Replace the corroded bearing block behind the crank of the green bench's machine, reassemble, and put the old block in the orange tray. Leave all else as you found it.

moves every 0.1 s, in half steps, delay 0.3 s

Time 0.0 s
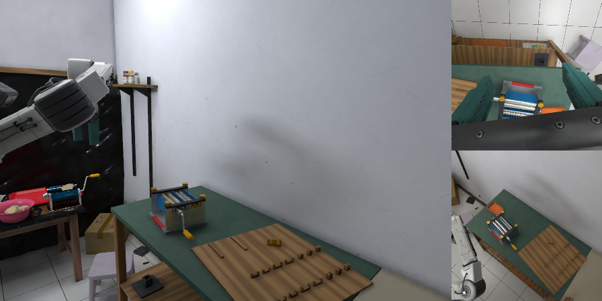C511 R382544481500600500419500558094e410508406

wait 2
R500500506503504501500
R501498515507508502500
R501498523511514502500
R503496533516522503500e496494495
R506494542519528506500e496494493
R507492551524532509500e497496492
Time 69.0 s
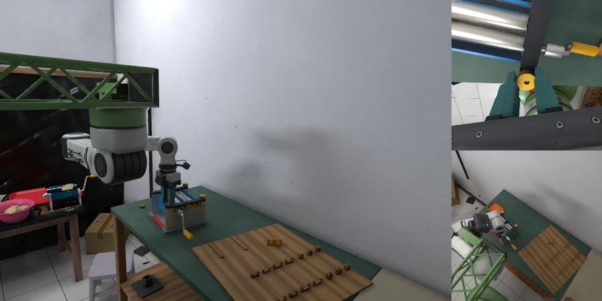C511 R447608505500600500584500446024e364552499

R502500499500390500500
R502500499500390500500
R502500499500392500500e503506501
R502498499500392500500
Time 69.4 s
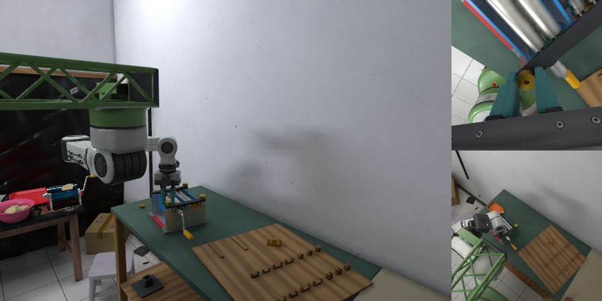C511 R447608505500600500598500519024e365554499

R502498499500390500500
R500498500500390500500e500508500
R500498500500390500500
R500498500500390500500
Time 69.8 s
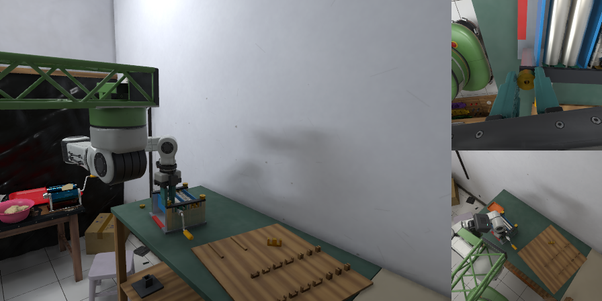C511 R447608505500600500554500584023e365556499

R500498500500392500500e504508501
R500498500500392500500
R500498500500390500500
R500498500500390500500e504508501
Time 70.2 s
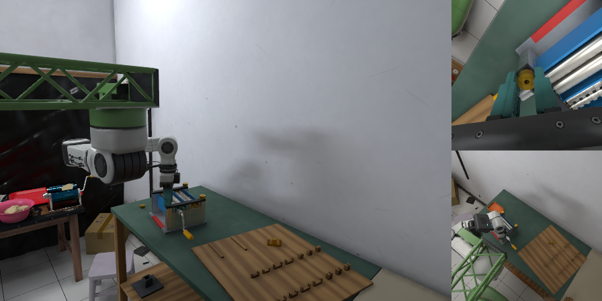C511 R447608505500600500477500597023e365558499

R500498500500390500500
R500498500500390500500e503498501
R500498500500390500500e501468504
R500498500500392500500
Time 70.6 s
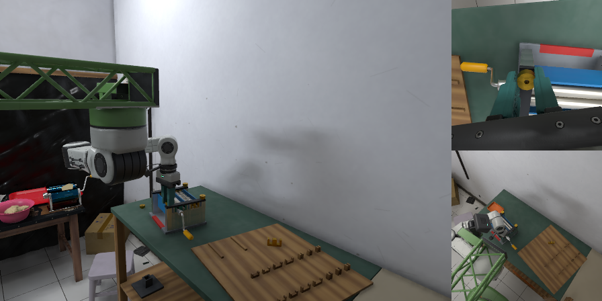C511 R447608505500600500414500551023e365560499

R500498500500392500500e503492501
R500498500500390500500
R500498500500390500500
R500498500500390500500
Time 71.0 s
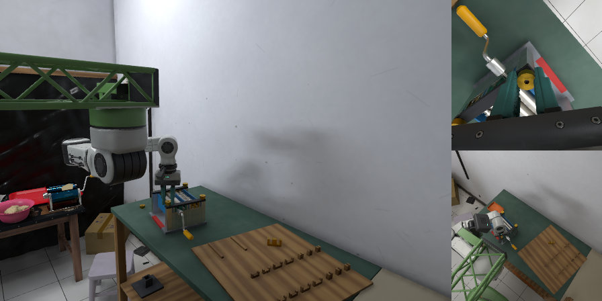C511 R447608505500600500404500473023e365557499

R500498500500390500500e502508499
R502498499500398500500
R500496500500436500500
R500494500500476500500
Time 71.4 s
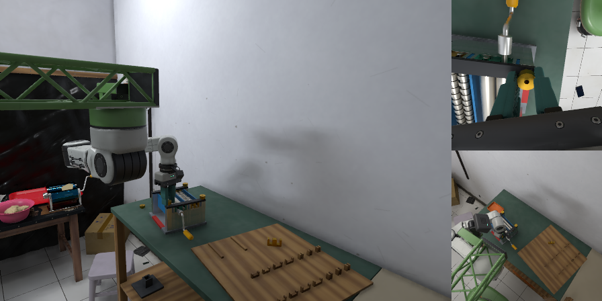C511 R447608505500600500453500412023e365559499

hold
hold
hold
R500480500e501482504
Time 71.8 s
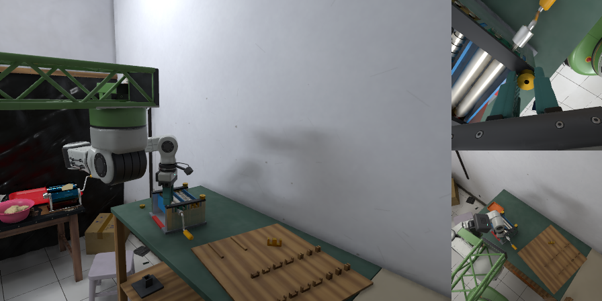C511 R447607505500600500490500400023e366560499

R497462503500506500500e497452503
R484464529500532500500e487440494
R471476557500562500500e477462483
R463490572499580498500e478488478
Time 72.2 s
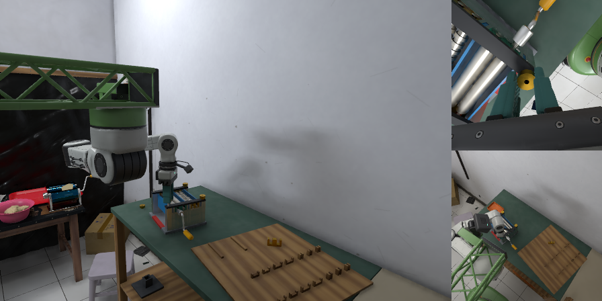C511 R447603506500600500488500401023e365555499

R461498577500586500500e484496484
R460502579502590499500e489498487
R458502580502592499500
R456502581502592499500
